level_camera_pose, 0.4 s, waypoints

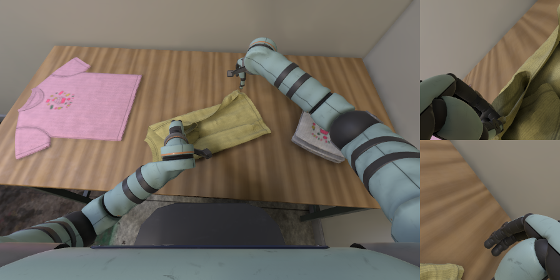R 112 516 528, -1 100 0, -9 0 100, 50, tips 13 8 105, 18 70 105, 3 70 105. L -103 553 312, -11 96 26, 22 28 -93, 0, tips 13 -38 102, 15 -48 105, 3 -45 103. Base. Head 0 58. Camera 610, 0 88 47, 100 0 0
R528629382499600500491500600050t500500500i500500500m500500500 L474638328489596526522528407000t500500500i500500500m500500500 B500500500 E500500

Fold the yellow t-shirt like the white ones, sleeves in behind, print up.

L474640328490596526522528407000t503481490i502517492m501506497
